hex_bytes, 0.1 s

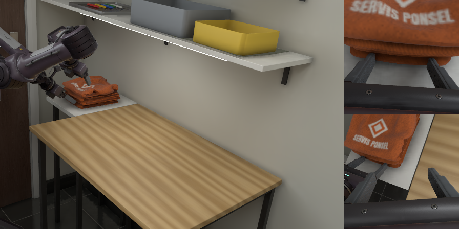R -362 538 1656, 14 75 64, 91 16 -39, 88. L -448 691 1798, 57 64 51, 67 0 -74, 88. Base. Camera 722, 4 37 93, 99 -10 0

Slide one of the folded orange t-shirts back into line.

8008008008008008003287EE8017BD80080B7FF32A800800800
